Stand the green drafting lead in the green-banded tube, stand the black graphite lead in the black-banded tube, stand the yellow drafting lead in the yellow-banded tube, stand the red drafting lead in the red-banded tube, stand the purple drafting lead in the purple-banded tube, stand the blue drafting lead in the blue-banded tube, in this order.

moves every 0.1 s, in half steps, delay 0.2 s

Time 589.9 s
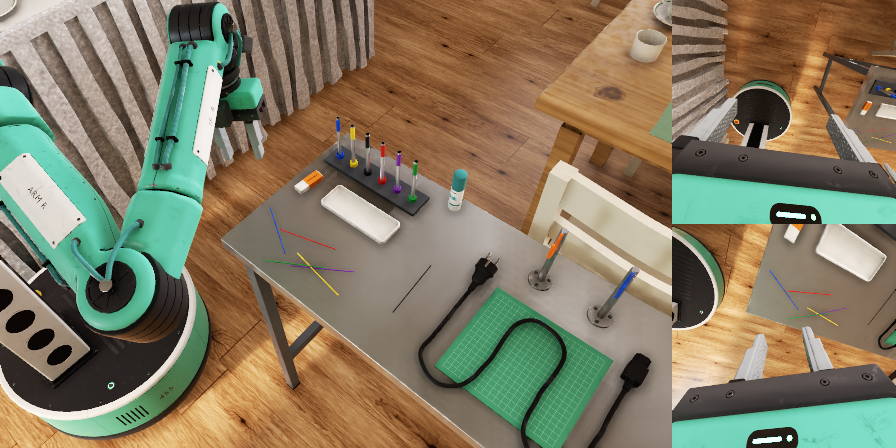C552 R452654405511598486599488491044e431629326 L422608516500600500576500435110e342592544

R506532475490462495500
R505532476489462494500
R505532476489462494500
R505532476490462495500
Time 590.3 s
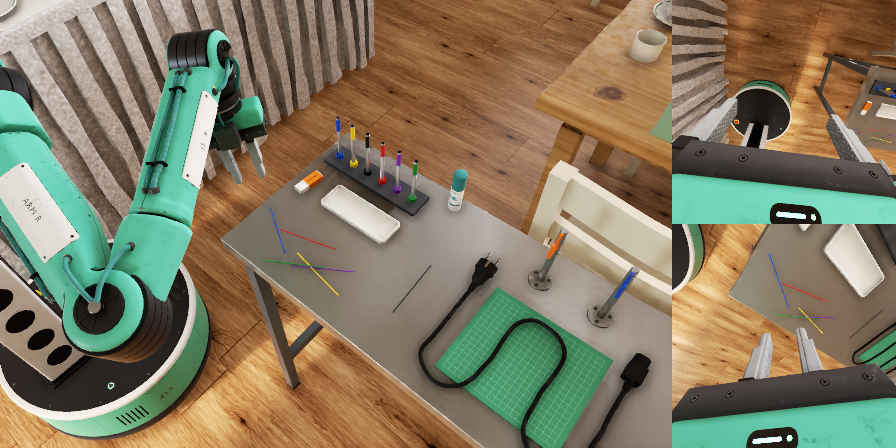C552 R454661399518597482597486520030e426635322 L422608516500600500576500435110e342592544

R505532476489462497500e467512476
R505532476489462497500e465508478
R505532476490462495500e461510479
R503534477490462495500
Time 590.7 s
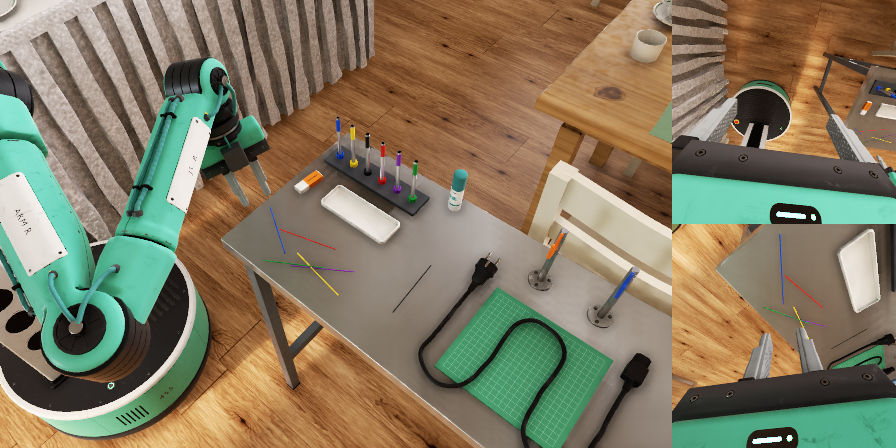C552 R456669394526595481587486547030e419639318 L422608516500600500576500435110e342592544

R503534477490462495500
R505532479490462495500e455518482
R505532479490462495500e451526483
R503534480490462495500e448536489
